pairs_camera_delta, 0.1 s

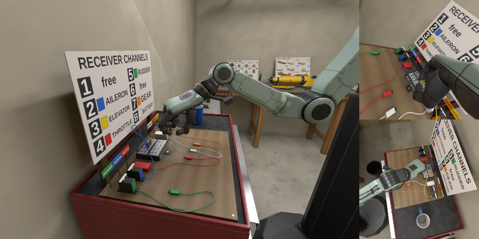R -23 54 578, -24 89 40, -92 -6 -40, 4, tips 22 40 129, 24 73 131, 8 53 89, -13 48 80. Camera 345, -2 -92 -38

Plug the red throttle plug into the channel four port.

position x=+13 y=+5 z=-5 rotation rx=-7.2 ry=+14.2 rz=-0.5 grip=+1 thumb thumb_x=+0 thumb_y=-1 thumb_z=+0 index index_x=+0 index_y=+0 index_z=+0 middle middle_x=+0 middle_y=+1 middle_z=+0 ring ring_x=+0 ring_y=+0 ring_z=+0
